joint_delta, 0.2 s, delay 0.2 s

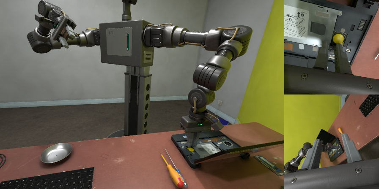R joints 77 20 -49 121 -70 -19 -11, 499 53 416, 33 82 -47, 30 -56 -77, 40. L joints 76 82 -109 103 -58 -9 -27, 332 565 32, 0 0 -100, 70 -71 0, 13. Torso joints 688. Camera 835 606 389, -82 -48 -32, -52 85 5

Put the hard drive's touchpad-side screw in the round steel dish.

R500500500500500500500500 L495498499496506500498500
